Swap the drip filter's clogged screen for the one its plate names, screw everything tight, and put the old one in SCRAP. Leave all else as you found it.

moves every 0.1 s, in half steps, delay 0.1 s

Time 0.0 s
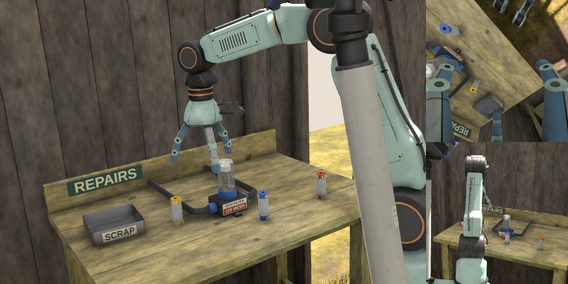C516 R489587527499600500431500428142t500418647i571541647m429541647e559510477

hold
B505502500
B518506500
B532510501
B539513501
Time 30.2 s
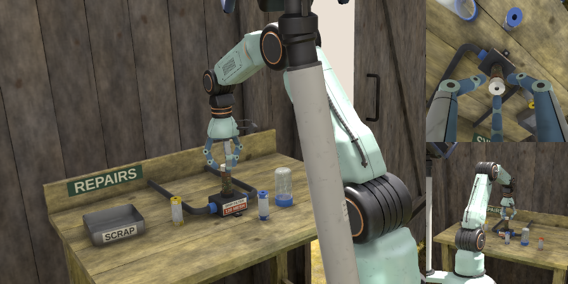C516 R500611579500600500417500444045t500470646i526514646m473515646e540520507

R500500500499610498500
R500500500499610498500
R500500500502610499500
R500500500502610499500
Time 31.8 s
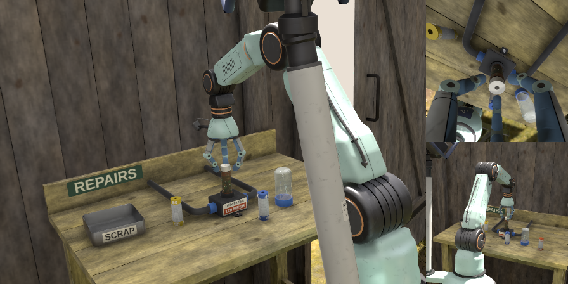C516 R500611579500600500591500541045t500470646i526515646m473516646e540521507

R500500500500610500500
R500500500502608499500t500501500i499499500m502499500
R500500500502610499500t500511500i491494500m510494500
R500500500500608500500
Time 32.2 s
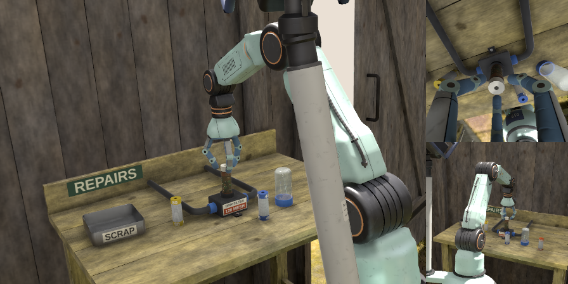C516 R500611580500600500592500460043t500471646i525515646m474515646e540521507

R500500500500578500500t500510500i491495500m509495500
R500500500499534498500t500503499i496498499m505497498
Rt500508495i490494494m512493493
R500500500500500500500t500515491i481489488m519488487
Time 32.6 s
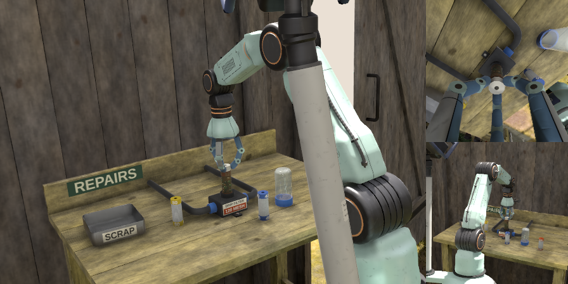C516 R500611579500600500565500424026t500479647i518510646m483510647e540521507

R500500500500498500500t500517491i480489487m520488487
R500498500500466500500t500515493i482490489m518489489
R500498500500422500500t500509496i489494494m511493494
R500498500501396502500
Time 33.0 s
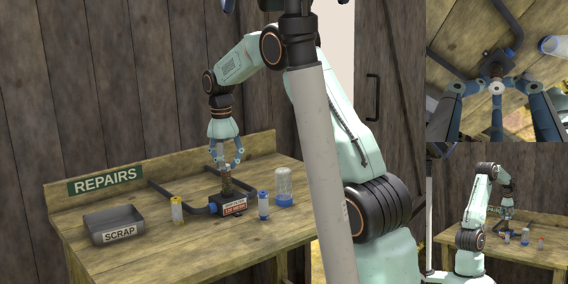C516 R500611579500600500578500437023t500480645i517509645m483510645e539521507

R500498500498390501500t500511495i487492493m513492493
R500498500498390501500t500512495i486491492m515491492
R500498500500388500500t500513494i485491491m516491491
R502498499501388502500
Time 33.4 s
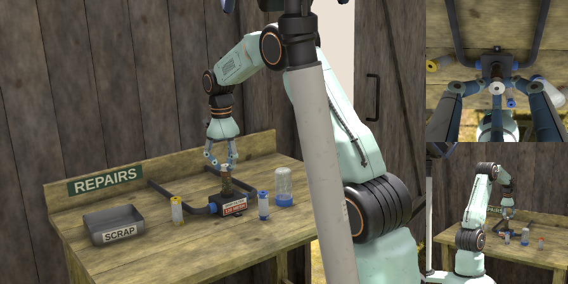C516 R500611580500600500599500514023t500480645i517510645m483510645e539521507

R500498500498388501500
R500498500498388501500i485491492
R499498498500390500500
R501498497500390500500
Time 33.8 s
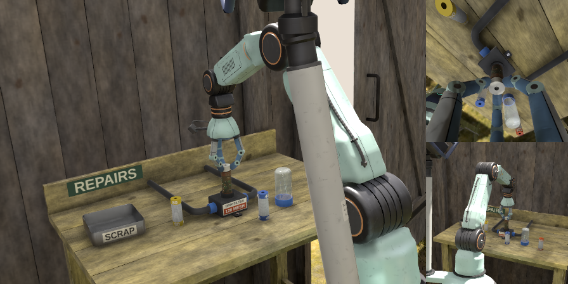C516 R500611580500600500556500583023t500480645i517510645m483510645e540521507

R502498499498390501500
R502498499498390501500t500512495m514490492
R502498499500388500500
R501498497500390500500
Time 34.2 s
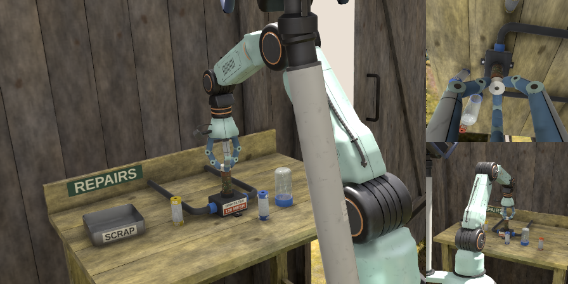C516 R500611580500600500476500597023t500480645i517510645m484510645e540521507

R502498499498388501500
R502498499498390501500
R502498499500390500500
R502498499500390500500
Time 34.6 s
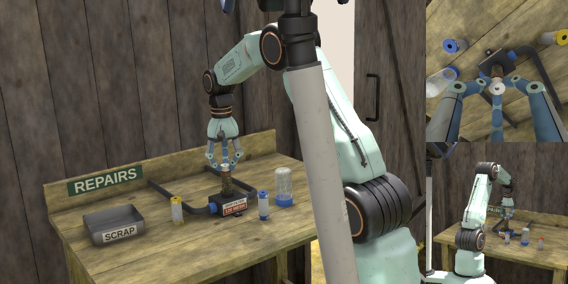C516 R500611580500600500412500547023t500480645i517510645m483510646e540521507

R502498499500390500500
R502498499500390500500
R502498499500388500500
R502498499500388500500i486489491m515490491
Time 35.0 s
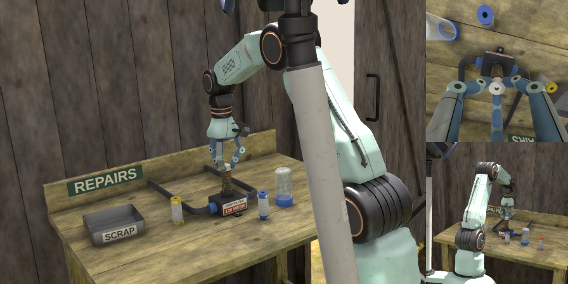C516 R500611580500600500406500467023t500480645i517510645m483510646e540520507

R502498499500390500500
R502498499500388500500
R502498499499388498500t500511495i487491493m514491492
R502498499499388498500t500505498i494496497m506496497
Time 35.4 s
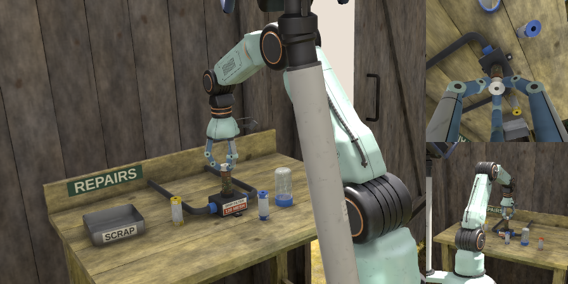C516 R500611579500600500462500407023t500480646i517510645m483510646e540520507

R500498500498392501500t500499500i501500500m500501500
R500498500498426501500t500498500i502501500m498502500
R501498502500472500500t500496500i504502500m497502500
R500500500500530500500t500492500i507504500m493504500
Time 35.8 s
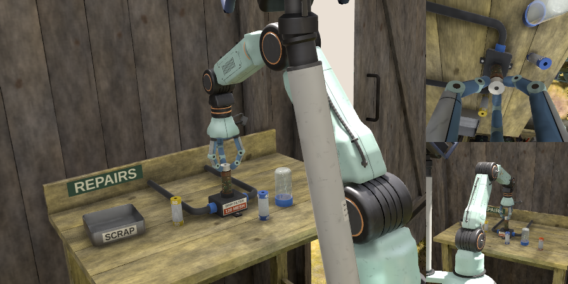C516 R500610579500600500525500403028t500477646i518511645m481511646e540521507

R500500500500580500500i507504501
R500500500502604499500
R500500500502610499500
R500500500500610500500m499501501
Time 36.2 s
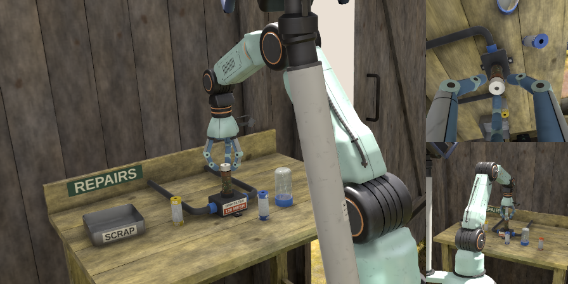C516 R500610580500600500467500406043t500470646i525515646m475514646e540521507

R500500500500610500500
R500500500500610500500
R500500500500610500500
R500500500500610500500
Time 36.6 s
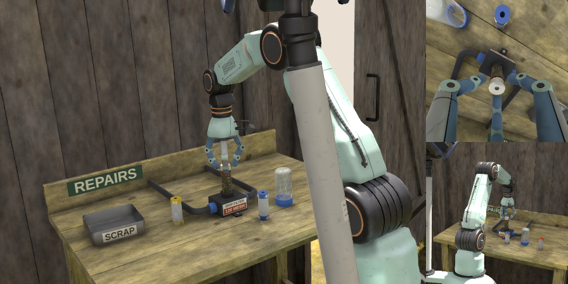C516 R500610579500600500408500461044t500470646i526515646m474515647e540520507

R500500500499610498500
R500500500499610498500
R500500500502608499500
R500500500502610499500
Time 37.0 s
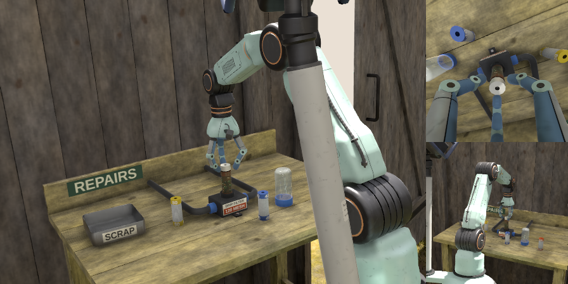C516 R500610579500600500409500542044t500470646i526515646m474515647e540521507

R500500500500610500500
R500500500500610500500
R500500500500612500500
R500500500502608499500
